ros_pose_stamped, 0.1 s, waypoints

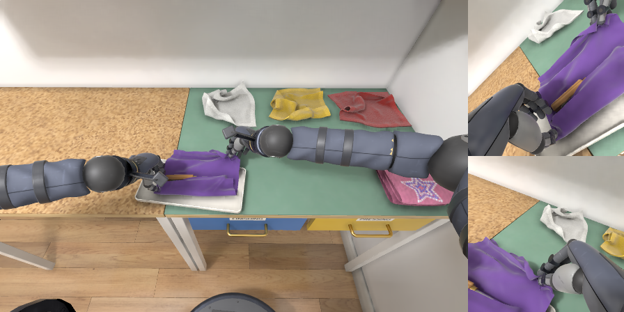R 555 52 864, -3 41 -91, 99 16 3, 0, tips 14 44 125, 22 54 127, 4 53 127, -13 47 122, -27 49 109. L 452 259 838, 1 0 -100, -100 6 -1, 26, tips 14 -26 124, 21 -67 126, 4 -67 125, -12 -68 121, -28 -70 110. Base. Head 5 52. Camera 125 7 1401, 61 5 -79, 9 -100 0
right_pose: {position: {x: 0.5549, y: 0.0523, z: 0.8643}, orientation: {x: -0.630, y: -0.748, z: -0.148, w: 0.148}}
right_gripper: {position: 0.0000}
right_thumb: {thumb_x: 0.0138, thumb_y: 0.0436, thumb_z: 0.1253}
right_index: {index_x: 0.0216, index_y: 0.0542, index_z: 0.1267}
right_middle: {middle_x: 0.0042, middle_y: 0.0527, middle_z: 0.1267}
right_ring: {ring_x: -0.0128, ring_y: 0.0467, ring_z: 0.1218}
right_little: {little_x: -0.0274, little_y: 0.0492, little_z: 0.1090}
left_pose: {position: {x: 0.4522, y: 0.2585, z: 0.8384}, orientation: {x: -0.686, y: 0.728, z: -0.003, w: 0.002}}
left_gripper: {position: 0.0261}
left_thumb: {thumb_x: 0.0144, thumb_y: -0.0262, thumb_z: 0.1239}
left_index: {index_x: 0.0212, index_y: -0.0674, index_z: 0.1256}
left_middle: {middle_x: 0.0040, middle_y: -0.0674, middle_z: 0.1254}
left_ring: {ring_x: -0.0124, ring_y: -0.0680, ring_z: 0.1212}
left_little: {little_x: -0.0275, little_y: -0.0700, little_z: 0.1097}
base: {forward: 0.0000, left: 0.0000, turn_left: 0.000}
head: {pan: 0.086, tilt: 0.906}

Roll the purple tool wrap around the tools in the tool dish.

right_pose: {position: {x: 0.5551, y: 0.0532, z: 0.8639}, orientation: {x: -0.631, y: -0.747, z: -0.146, w: 0.147}}
right_thumb: {thumb_x: 0.0174, thumb_y: 0.0688, thumb_z: 0.1152}
right_index: {index_x: 0.0199, index_y: 0.0367, index_z: 0.1201}
right_middle: {middle_x: 0.0047, middle_y: 0.0448, middle_z: 0.1228}
right_ring: {ring_x: -0.0128, ring_y: 0.0466, ring_z: 0.1218}
left_pose: {position: {x: 0.4533, y: 0.2585, z: 0.8344}, orientation: {x: -0.681, y: 0.732, z: -0.003, w: 0.005}}
left_gripper: {position: 0.0252}
left_index: {index_x: 0.0215, index_y: -0.0677, index_z: 0.1255}
left_little: {little_x: -0.0275, little_y: -0.0702, little_z: 0.1097}
head: {pan: 0.075, tilt: 0.899}
